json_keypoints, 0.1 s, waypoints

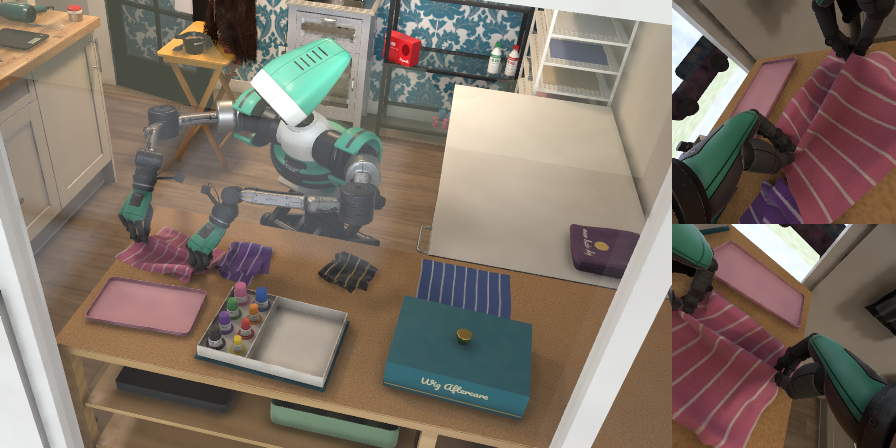R 673 -114 840, -4 0 -100, 94 35 -4, 0, tips 17 43 123, 24 54 125, 6 53 124, -10 43 56, -22 42 51. L 632 72 818, -1 0 -100, -99 14 1, 0, tips 16 -38 125, 25 -49 125, 8 -51 127, -10 -40 61, -21 -40 55. Base. Camera 1556 1142 1993, -67 -46 -59, -60 79 7
{"right": {"points": [678.5, -114.2, 960.3, 663.9, -117.4, 840.8, 682.6, -110.4, 840.0], "thumb": [16.8, 42.6, 123.2], "index": [24.4, 54.2, 125.2], "middle": [6.5, 52.6, 124.1], "ring": [-10.5, 43.2, 55.9], "little": [-22.0, 41.8, 51.1]}, "left": {"points": [633.8, 72.4, 937.8, 622.3, 73.5, 817.9, 642.1, 70.6, 817.6], "thumb": [15.6, -37.9, 125.4], "index": [24.9, -49.3, 125.4], "middle": [7.7, -51.3, 126.6], "ring": [-9.5, -40.0, 60.5], "little": [-20.7, -39.7, 54.8]}, "base": [0.0, 0.0, 0.000]}

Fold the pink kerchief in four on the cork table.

{"right": {"points": [678.5, -114.3, 960.8, 664.3, -117.4, 841.2, 683.0, -110.4, 840.5], "thumb": [17.3, 58.1, 116.8], "index": [21.6, 44.9, 121.2], "middle": [5.5, 46.9, 121.2], "ring": [-10.7, 43.5, 55.8], "little": [-21.4, 41.5, 51.4]}, "left": {"points": [633.9, 71.7, 941.3, 621.6, 73.0, 821.5, 641.4, 70.3, 821.1], "thumb": [16.4, -56.0, 118.8], "index": [21.9, -41.4, 122.7], "middle": [5.9, -42.2, 122.3], "ring": [-9.5, -41.0, 56.7], "little": [-20.8, -40.0, 52.0]}, "base": [-0.1, -0.1, 0.000]}
